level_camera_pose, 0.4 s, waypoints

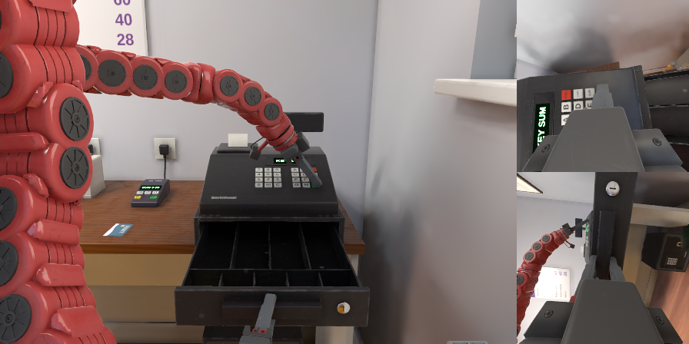R 18 388 579, 19 -1 98, 0 100 1, 24. L 145 282 971, 58 78 25, -1 31 -95, 0. Camera 425, 0 26 97, 100 0 0
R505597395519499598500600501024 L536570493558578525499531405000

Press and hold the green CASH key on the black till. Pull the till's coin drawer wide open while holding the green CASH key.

R504597393519500598500600500000 L536572493558578525499531405000
